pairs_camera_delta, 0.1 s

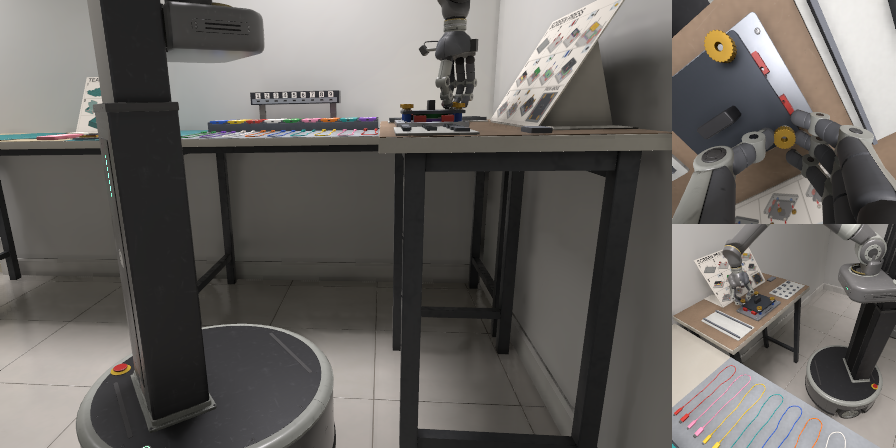R 322 -343 1241, 3 97 26, 65 -21 73, 24, tips 0 -24 176, 30 17 176, 0 23 179, -30 14 176. Base. Camera 909, -2 -97 -26

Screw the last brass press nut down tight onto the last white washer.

position x=+0 y=+0 z=+2 rotation rx=+0.6 ry=+26.1 rz=+7.0 grip=-15 thumb thumb_x=+0 thumb_y=+10 thumb_z=-3 index index_x=+0 index_y=+0 index_z=+0 middle middle_x=+0 middle_y=-9 middle_z=-3 ring ring_x=+0 ring_y=+1 ring_z=+0 | base forward=+0 left=+0 turn_left=+0.0
